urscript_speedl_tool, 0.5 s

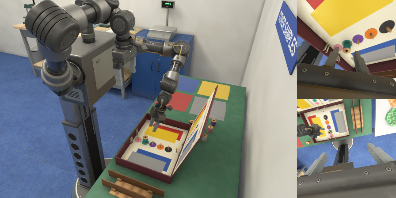R -87 390 747, 0 100 0, -37 0 -93, 110. L 29 846 957, -31 94 -14, 38 -1 -92, 42. Base. Camera 1752, 0 56 83, 100 0 0

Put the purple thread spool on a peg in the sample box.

speedl(in_tool([0.000, 0.000, 0.000, 0.00, 0.00, 0.00]), a=5) # right
rq_move(0) # right
speedl(in_tool([0.120, -0.014, -0.051, -0.24, -0.02, -0.57]), a=5) # left
rq_move(158) # left
set_base([0.000, 0.000, 0.000])
